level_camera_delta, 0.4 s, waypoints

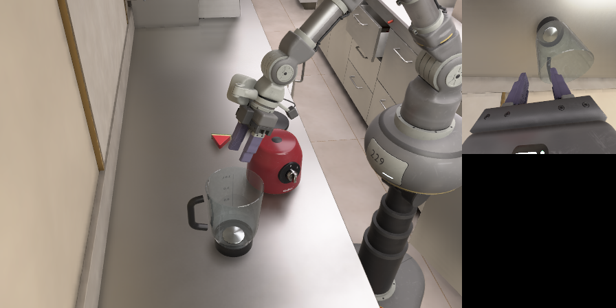R 31 674 829, -38 89 -26, 48 -5 -88, 46. Camera 918, 1 64 77, 100 -1 0

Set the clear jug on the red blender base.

R452567471500500500500
